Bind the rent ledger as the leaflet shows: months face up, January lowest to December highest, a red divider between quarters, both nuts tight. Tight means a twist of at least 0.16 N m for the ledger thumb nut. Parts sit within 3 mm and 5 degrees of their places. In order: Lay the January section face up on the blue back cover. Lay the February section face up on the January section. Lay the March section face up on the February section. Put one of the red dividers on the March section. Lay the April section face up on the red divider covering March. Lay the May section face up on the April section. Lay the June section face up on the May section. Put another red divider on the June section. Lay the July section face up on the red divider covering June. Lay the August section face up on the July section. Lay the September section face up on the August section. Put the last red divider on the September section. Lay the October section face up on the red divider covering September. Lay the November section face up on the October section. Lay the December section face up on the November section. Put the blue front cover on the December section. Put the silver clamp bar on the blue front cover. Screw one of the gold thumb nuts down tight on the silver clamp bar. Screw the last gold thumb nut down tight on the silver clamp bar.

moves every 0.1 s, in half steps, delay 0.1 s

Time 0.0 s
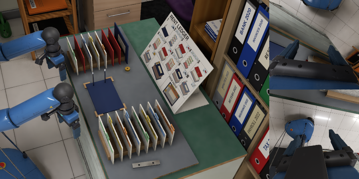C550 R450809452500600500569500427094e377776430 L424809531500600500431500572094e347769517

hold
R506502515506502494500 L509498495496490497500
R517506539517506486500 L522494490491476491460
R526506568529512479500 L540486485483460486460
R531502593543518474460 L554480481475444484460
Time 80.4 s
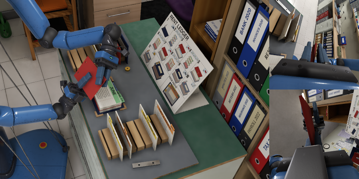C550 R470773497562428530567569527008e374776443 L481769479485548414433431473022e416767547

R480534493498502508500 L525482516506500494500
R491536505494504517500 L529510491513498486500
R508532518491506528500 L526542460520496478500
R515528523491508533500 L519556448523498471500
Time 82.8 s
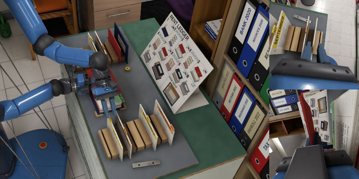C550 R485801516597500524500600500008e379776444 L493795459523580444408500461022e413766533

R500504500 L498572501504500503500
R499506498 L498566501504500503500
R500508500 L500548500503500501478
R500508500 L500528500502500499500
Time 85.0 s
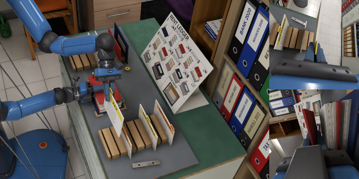C550 R489812508597500524500600500022e379776445 L491775468505574433410474464009e421763536

R538500412 L490494544487504537500
R535500416 L490494544488504536500
R527496425500500500506 L491492546487504535500
R501486449 L491490549486502536500
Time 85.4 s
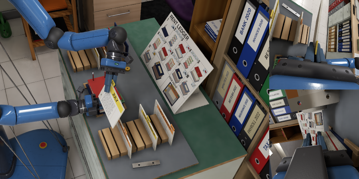C550 R496811489597500525500600500022e375776444 L489773479482564425422444472009e426761542

R473474469503502496500 L490490547487502535500
R463462475506502485500 L492492539489504529500
R465456474508500473500 L495494528492502523500
R472458474511500466500 L497496515
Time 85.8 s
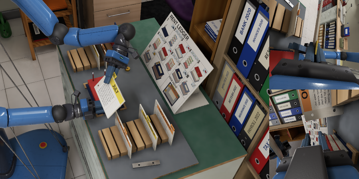C550 R490804484596490524510599503028e367775441 L488772486469554421434429477009e429760546

R478462478513500465500 L499498503499500503500
R479464479511500466500
R478464480511498466500 L500500500
R478462480511498466500
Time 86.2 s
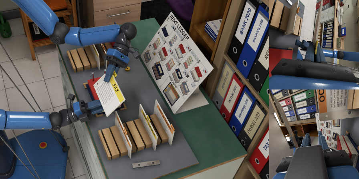C550 R485796479590464523534593512028e368775442 L488772487469553421435428477009e430760546

R478462480511500466500
R477464479513500465500
R481464478513500465500
R496454484511500471500
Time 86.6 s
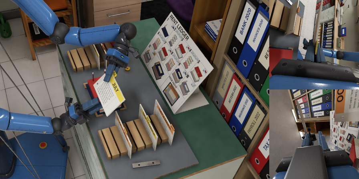C550 R480788474578440519557580520028e373776445 L488772487469553421435428477009e429760546

R516444491508500477500
R538440502504500486500
R552442510
R549448514
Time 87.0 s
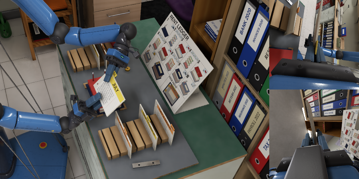C550 R487776474571431517565572523028e379776446 L488772487469553421435428477009e429760546

R540460510
R521478504
hold
hold
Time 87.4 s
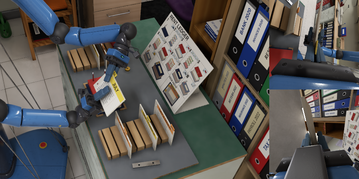C550 R493770476571431517565573523028e381776447 L488772487469553421435428477009e429760546

R498500501500500500472
hold
hold
hold
hold
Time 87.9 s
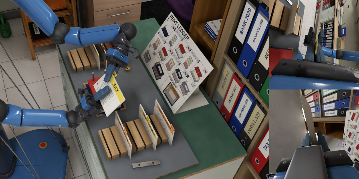C550 R492770476571431517565573523024e381776447 L488772487469553421435428477009e429760546

hold
L500500500500500500500
hold
L500500500500500500513
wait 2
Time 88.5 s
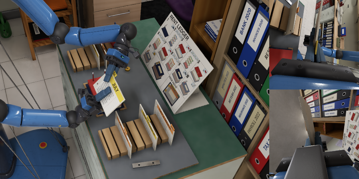C550 R493771476571431517565573522009e381776447 L488772487468553421435428478009e430760546

hold
hold
hold
R497502499 L501496502
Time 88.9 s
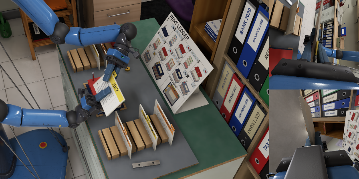C550 R492770476571431517565573523009e381776447 L488772487468553421435428478022e430760546

R483518503499500503500 L512486514
R468536509498500508500 L522480531500500496500
R469542531493500520500 L521498557501496486500
R477538557490500531500 L512522578502494476500
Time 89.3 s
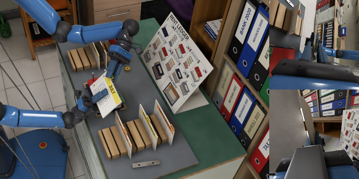C550 R487778480578440519557580520009e376776445 L492771496474556421430433476022e431759549

R481536568488500536500 L502536590504494470500
R482538570487500537500 L494540592506494469500
R484538569486500536500 L488542589507496468500
R483536567486500536500 L483540588510496469500
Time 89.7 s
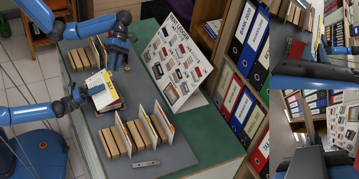C550 R484785494590462522536593512009e371775440 L491778514489562422419450471022e421765556

R482538565487500537500 L479538590513496470500
R483540567488500536500 L475536590515496469500
R490540565489500534500 L468532587516498471500
R501542564490500531500 L461530586518498471500
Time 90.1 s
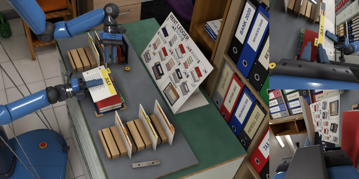C550 R481794508597489524510599504009e373775438 L485786533507570429410473465022e407771561

R518540549491500521500 L457528586519498473500
R531532531496500509500 L455524580520500475500
R523518512 L459516562519500480500
L467510544515500485500
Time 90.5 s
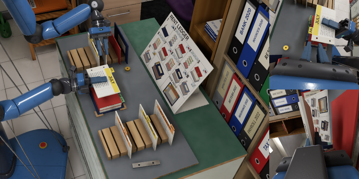C550 R485801516597500524500600500009e379776444 L476791550522577440408496462022e393775560

L482506521508500493500
hold
hold
hold
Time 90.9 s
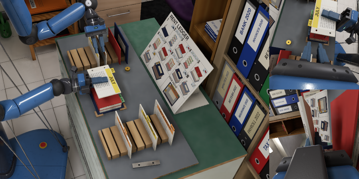C550 R485801516597500524500600500009e379776444 L474792553524578442408500461022e390775560

hold
R500500500
R500500500500498500500 L497510504
R503502501 L494528510503500501500
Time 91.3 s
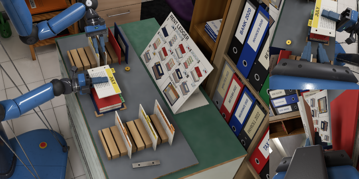C550 R486801516597500525500600500009e379776444 L474793553524578442408500462022e390775560

L490550519
R501502502 L489570525505500502500
R501504502 L489572525
R501506502 L489558522504500503500
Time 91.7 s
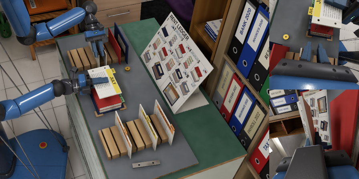C550 R486802516597500525500600500009e379776444 L472806558523580445408500462022e387776559

R500508500 L493538516504500503478
R499510498 L497516506
R499510498 L500504500
hold
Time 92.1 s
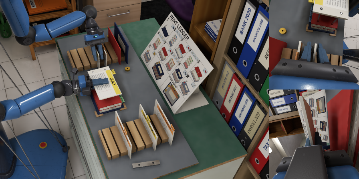C550 R486804516597500525500600500009e380776445 L471812560522581446408500462015e386776559

hold
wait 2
R500500500
hold
hold
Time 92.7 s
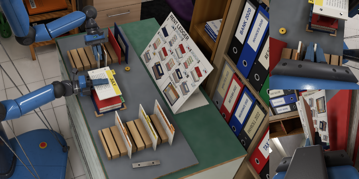C550 R486804516597500525500600500009e380776445 L471812560522581446408500462009e386776559

R500504500500500500513
R500510500
R500516500
R500520500
R499520498
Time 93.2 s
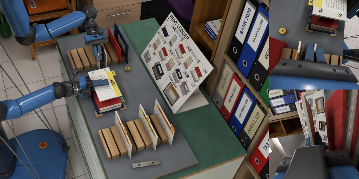C550 R486807516597500525500600500022e381776446 L471812560522581446408500462009e386776559

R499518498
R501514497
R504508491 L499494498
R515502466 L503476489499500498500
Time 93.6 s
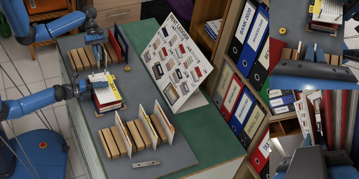C550 R486811515597500525500600500022e381776447 L471812560522581446408500462009e386776559

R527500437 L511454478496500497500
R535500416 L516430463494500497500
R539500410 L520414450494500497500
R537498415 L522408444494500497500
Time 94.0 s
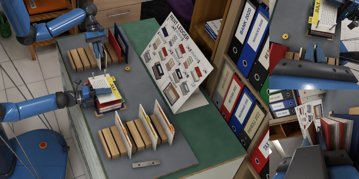C550 R493811501597500525500600500022e377776444 L473800554524579443408500461010e389776559

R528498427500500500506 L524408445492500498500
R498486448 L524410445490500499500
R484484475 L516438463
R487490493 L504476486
